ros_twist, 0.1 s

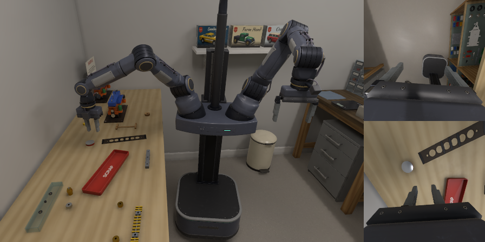R 311 -633 128, -1 0 -100, 4 100 0, 36. L 495 237 321, 0 0 -100, 0 -100 0, 110. Base. Camera 1256 -120 697, -88 -6 -47, -7 100 1

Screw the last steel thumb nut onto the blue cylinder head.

right_twist: {linear: {x: 0.190, y: 0.019, z: -0.042}, angular: {x: 0.02, y: -0.03, z: 0.70}}
right_gripper: {position: 0.036}
left_twist: {linear: {x: 0.000, y: 0.000, z: 0.000}, angular: {x: 0.00, y: 0.00, z: 0.00}}
left_gripper: {position: 0.110}
cmd_vel: {linear: {x: 0.000, y: 0.000}, angular: {z: 0.00}}
